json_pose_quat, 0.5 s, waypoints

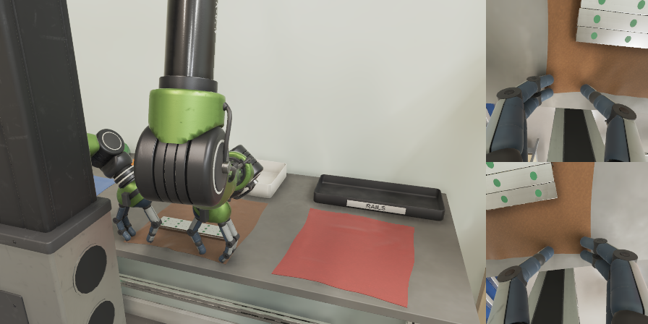R 268 -130 17, 0 0 -100, -6 -100 0, 40, tips 0 -29 145, 12 28 146, -12 28 147. L 275 75 18, 0 -1 -100, -1 -100 1, 41, tips 0 29 146, 12 -28 147, -12 -28 147. Base. Camera -478 -460 566, 88 30 -37, 32 -95 0
{"right": {"position": [0.268, -0.130, 0.017], "rotation": [0.000, 1.000, -0.031, -0.002], "gripper": 0.040, "thumb": [0.000, -0.029, 0.145], "index": [0.012, 0.028, 0.146], "middle": [-0.012, 0.028, 0.147]}, "left": {"position": [0.275, 0.075, 0.018], "rotation": [0.004, 1.000, -0.006, 0.000], "gripper": 0.041, "thumb": [0.000, 0.029, 0.146], "index": [0.012, -0.028, 0.147], "middle": [-0.012, -0.028, 0.147]}, "base": [0.000, 0.000, 0.000]}

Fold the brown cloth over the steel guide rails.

{"right": {"position": [0.267, -0.126, 0.014], "gripper": 0.000, "thumb": [0.000, 0.004, 0.131], "index": [0.012, 0.002, 0.137], "middle": [-0.012, 0.000, 0.137]}, "left": {"position": [0.275, 0.071, 0.015], "gripper": 0.000, "thumb": [0.000, -0.004, 0.132], "index": [0.012, -0.002, 0.138], "middle": [-0.012, -0.001, 0.138]}}
